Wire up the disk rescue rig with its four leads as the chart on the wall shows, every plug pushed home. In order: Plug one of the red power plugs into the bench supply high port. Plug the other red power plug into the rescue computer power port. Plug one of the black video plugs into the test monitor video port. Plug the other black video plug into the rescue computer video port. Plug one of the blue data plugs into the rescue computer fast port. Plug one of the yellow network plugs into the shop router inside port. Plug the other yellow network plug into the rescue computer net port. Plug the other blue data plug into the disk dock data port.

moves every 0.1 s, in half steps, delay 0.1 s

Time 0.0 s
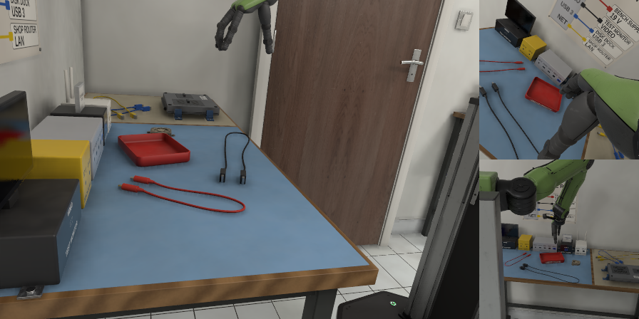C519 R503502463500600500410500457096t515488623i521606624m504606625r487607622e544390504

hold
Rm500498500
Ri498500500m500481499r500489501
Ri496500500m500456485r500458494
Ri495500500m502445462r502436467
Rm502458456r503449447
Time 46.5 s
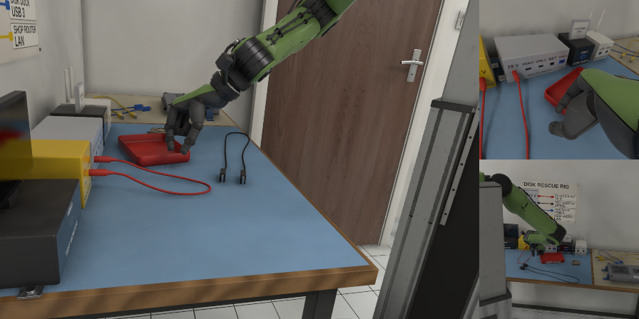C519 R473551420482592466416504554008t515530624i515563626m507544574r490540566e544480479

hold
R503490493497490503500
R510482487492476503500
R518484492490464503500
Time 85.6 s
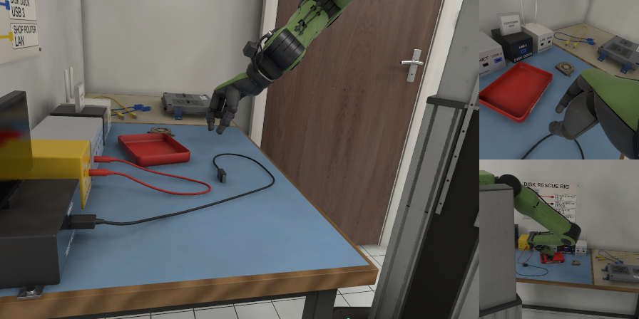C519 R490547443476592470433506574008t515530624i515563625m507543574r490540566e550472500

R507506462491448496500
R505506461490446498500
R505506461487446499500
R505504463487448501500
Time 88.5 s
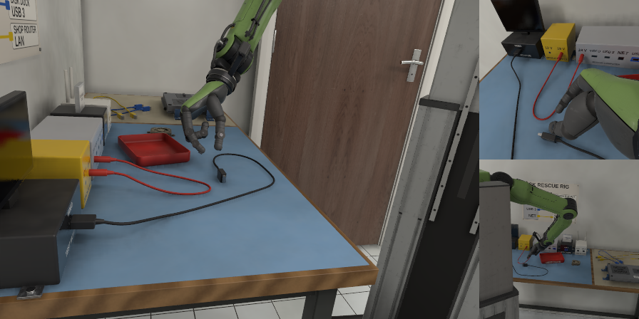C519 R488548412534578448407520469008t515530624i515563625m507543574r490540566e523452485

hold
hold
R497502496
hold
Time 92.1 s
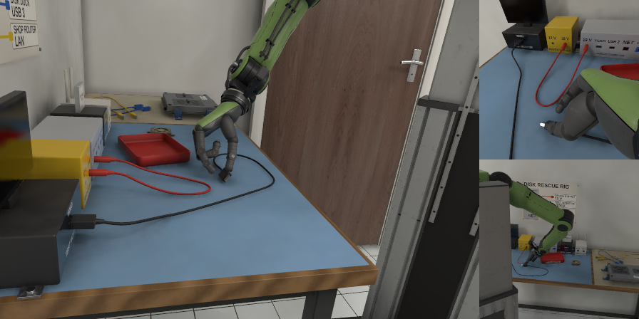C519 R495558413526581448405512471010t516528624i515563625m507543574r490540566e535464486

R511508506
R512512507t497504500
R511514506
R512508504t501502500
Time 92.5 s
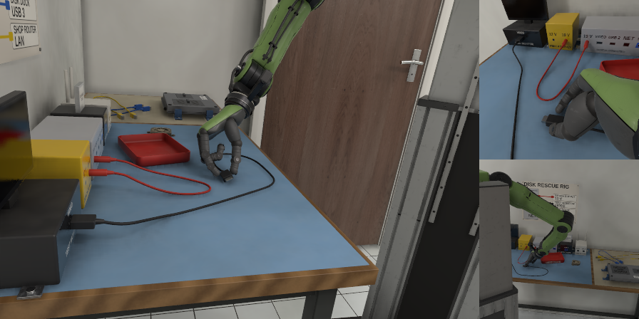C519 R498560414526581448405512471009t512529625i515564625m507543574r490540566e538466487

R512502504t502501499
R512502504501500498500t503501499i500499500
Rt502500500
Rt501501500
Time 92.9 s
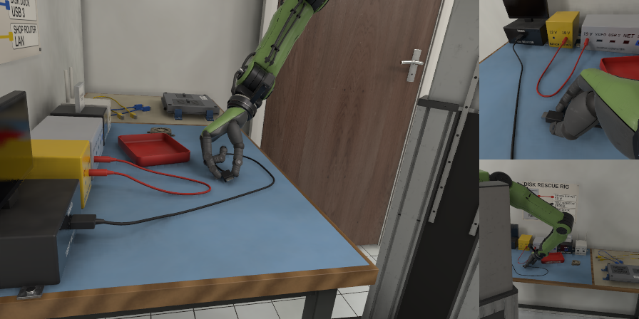C519 R498561414526581448405512471009t514530624i515566626m507543574r490540566e538466487

Rt501506499i501494499m500500499r500500499
Rt501511497i501489497m500500497r500500497
Rt502514496i502486496
Rm500500497r500500497
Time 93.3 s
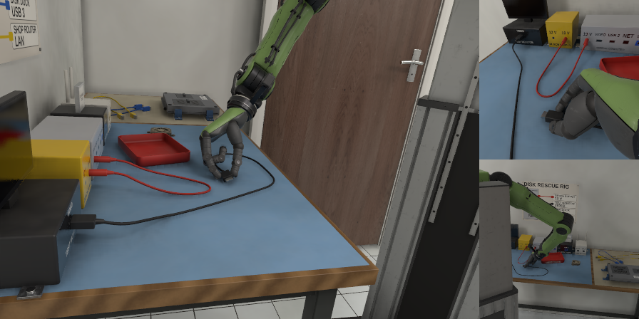C519 R498561414526581448405511471007t515532624i516565625m507544573r490540565e538467487

Rm500500497r500500497
Rm500500497
Rm500500497r500500497
Rm500500497r500501497
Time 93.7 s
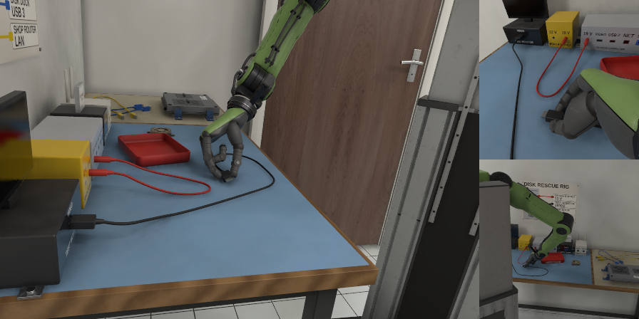C519 R498561414526581448405512471006t515533624i516564625m507544569r490540561e539467487

R509498505t502514495i502484495m500500497
R506488506500498496500t502518494i502481494m500500497r500501498
R503478504501496494500i502480493m500500497r500501498
R498472499502494492500t502516495i502484495m500501498
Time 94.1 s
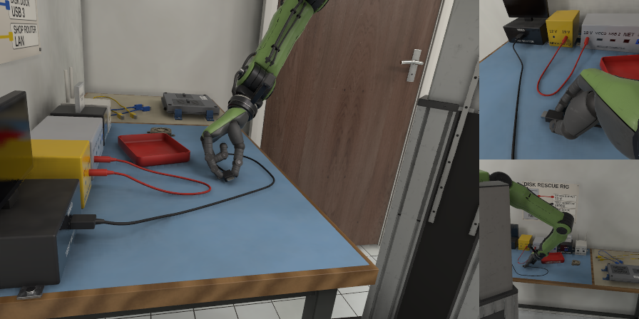C519 R499560415527581448405513471005t515533624i516563625m507544565r490541558e538465487

R496470498502496492500t501510497i501491497m500501498r500501498
R491466491501498489500t501508498i501493498r500501499
R482462483502502488500
R468464479503516486500
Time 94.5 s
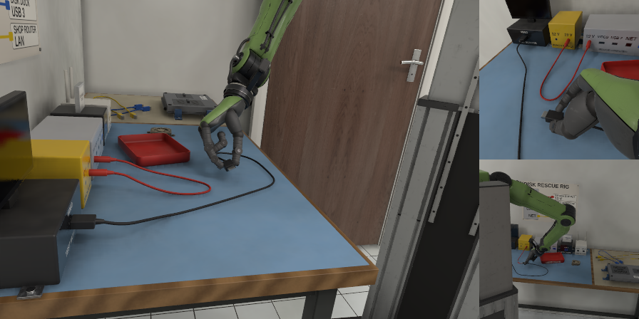C519 R498554414534580450407519468006t515532624i515563625m507545563r490543556e529457487

R458472480505530487500
R458484494506540489500t501510497i501491498
R464494508506544492500t502512496i502489497
R468500517506546494500t501510497i501491498
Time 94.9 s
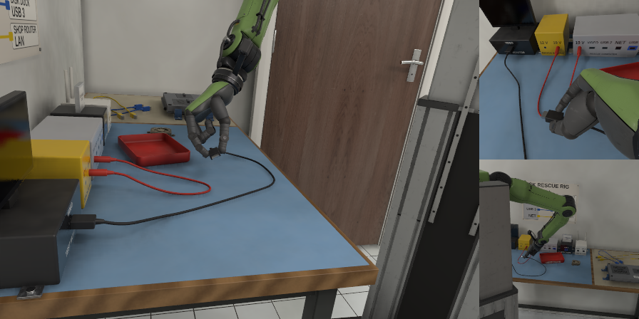C519 R490548411531578446405529487007t515532624i515563625m507545563r490543556e520449483

R472500519505546496500t501508498i501492498
R473500522504548497500
R476500524501548498500
R481498524500546500500
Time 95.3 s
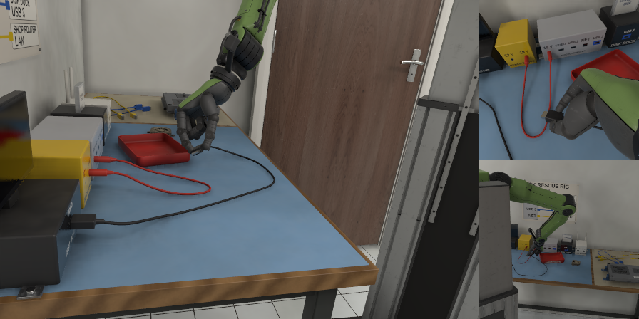C519 R483548414515579441408533520007t515532624i515564625m507545563r490543556e519448483

R483496523500544500500
R488496518497536501500
R493496512497526501500
R496496507499514502500
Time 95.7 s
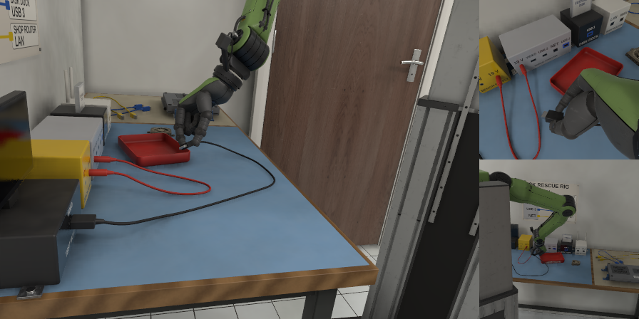C519 R479548419496579438419534548007t515532624i515563625m507545563r490543556e520449483

hold
R500500500
R500500500500500500500
hold
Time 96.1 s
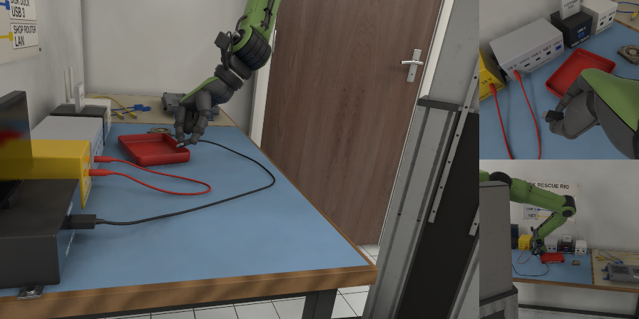C519 R478547420492578438422533553007t515532624i515563625m507545563r490543556e520450483

hold
B500500501
B500500510
B500500527
R502500496 B500500545
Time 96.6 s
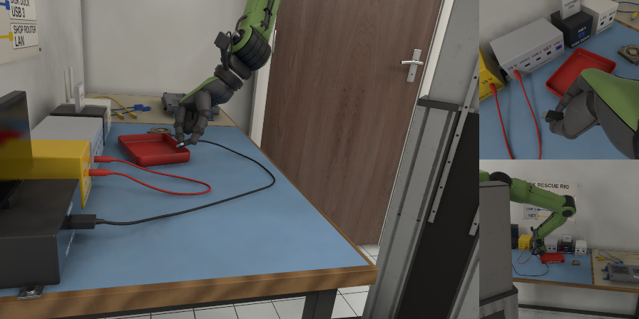C519 R478547419492578438422533552007t515532624i515563625m507545563r490543556e520450483

B500500557
B500500561
B500500557
B500500546
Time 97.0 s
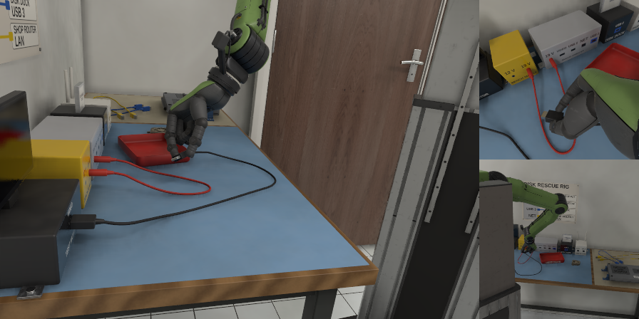C519 R479548397502578438414533540007t515532624i515563625m507545563r490543556e511450467

B500500528
hold
R499500501
hold
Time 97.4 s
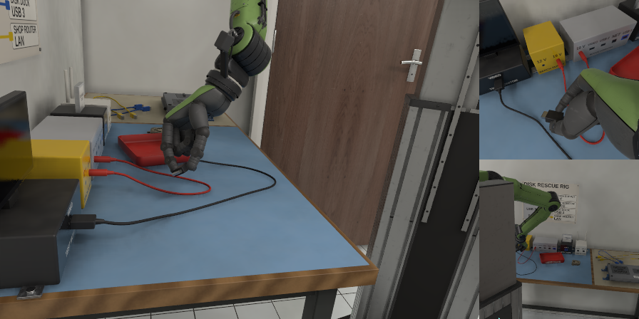C519 R481547384508578438411533532007t515532624i515563625m507545563r490543556e506450457

hold
hold
hold
R500508500e500508500
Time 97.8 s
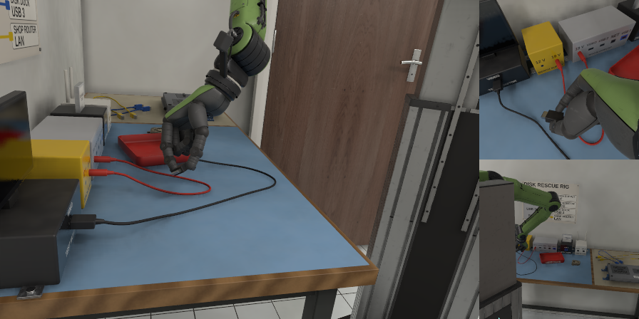C519 R481548385507578438411533532007t515532624i515563625m507545563r490543556e506450457

R500522500e500524500
R500538500e501540501
R500544500e501546501
R501540499e497538497
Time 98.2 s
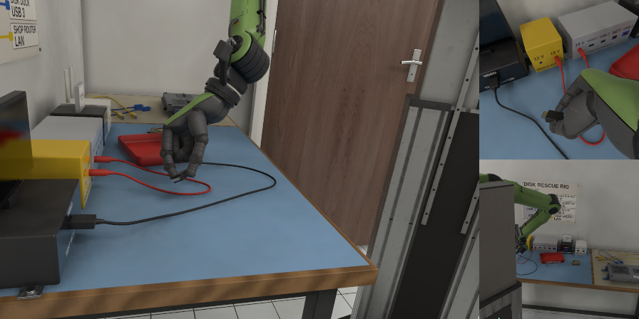C519 R481552385507578438411533532007t515532624i515563625m507545563r490543556e507455457

R501524499e496524496
R500508500
hold
hold
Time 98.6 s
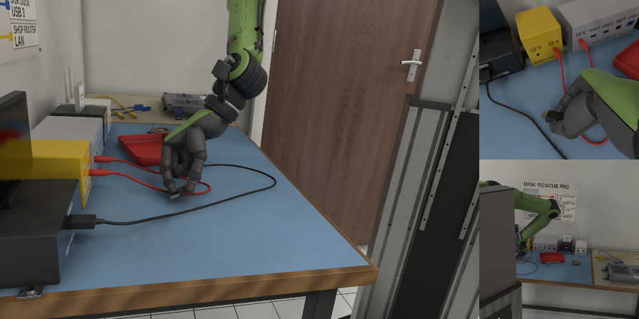C519 R481558385507578438411533532007t515532624i515563625m507545563r490543556e506460457

hold
hold
R484486496508504510500
R466470496514508521500
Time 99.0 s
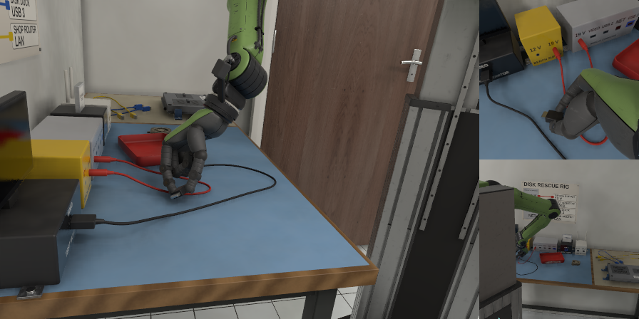C519 R481558385507578438411533532007t515532624i515563625m507545563r490543556e506460457

R449456499518514530500
R440454513521520533500
R445466536520528529500t500511497i502489497
R457484559518538525500t500513496i502487496
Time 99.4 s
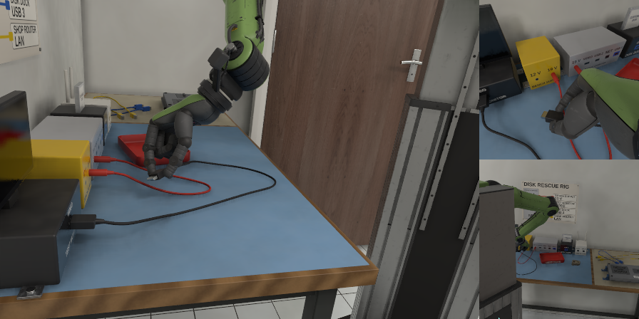C519 R470550386486585449411512543007t515532624i515563625m507545563r490543556e503457453

R469492567514544521500t501515495i503485495
R477492563512544519500t502517494i503484494
R487486553511544518500t503519493i503482493
R493484543509546517500t503520493i502481493
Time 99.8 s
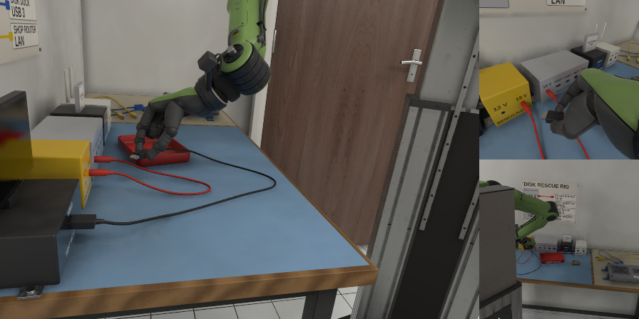C519 R462548400460585467427492568006t513533624i516563625m507545563r490543556e507464455

R485484537509546517500t504520493
R469492537508546515500
R449514532505544510500t504517494i503485495
R438538527500540503500t503515495i502487496
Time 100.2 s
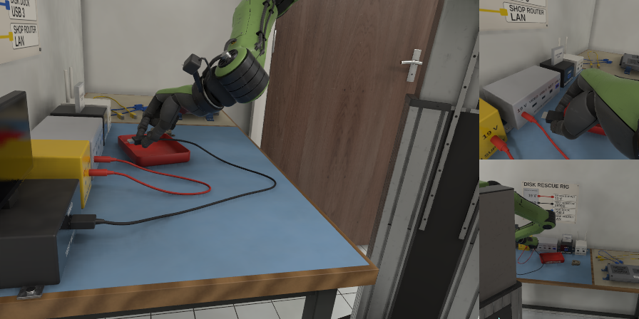C519 R458545409443581488454480587006t513533624i515562625m507545562r490543556e512475454

R445544512494528500500t503513496i502489497
R463536499491518498500t503515495i502487496
R481518497t503517494i502484494
R496506499497502500500t503519493i502482493
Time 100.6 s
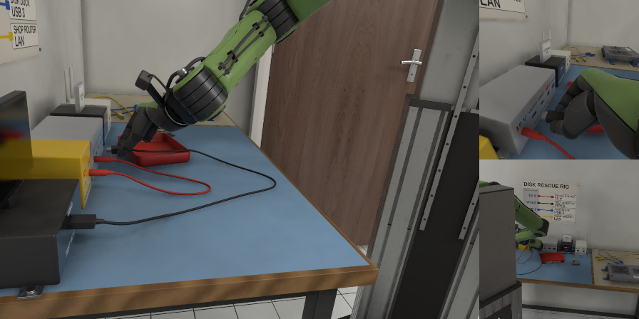C519 R446554412442581500476483596006t514533624i516563625m507545562r490543556e515487443

R500500500t503517495i502484495
Rt502510497i501491498
Rt502508497i501493498
Rt502508498
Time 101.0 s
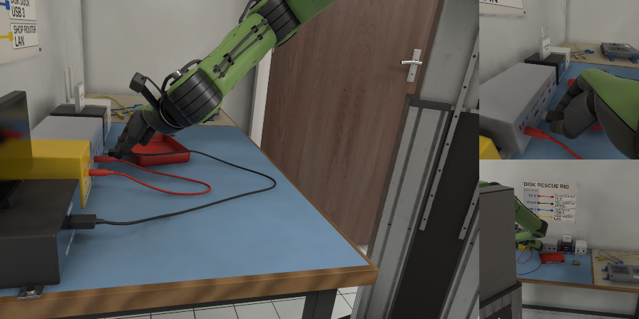C519 R446554412441581499476484596006t514533624i515563625m507545562r490543556e515487443

R496498499500502500500
R489500498499506501500
R488500495499508501500
R494500497
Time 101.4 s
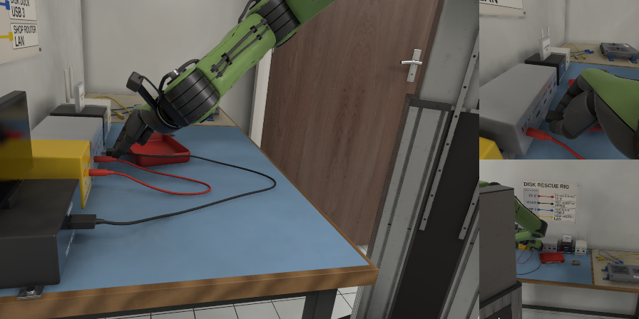C519 R445554412441581500478484596007t515532624i515563625m507545562r490543556e515488442

hold
hold
hold
hold
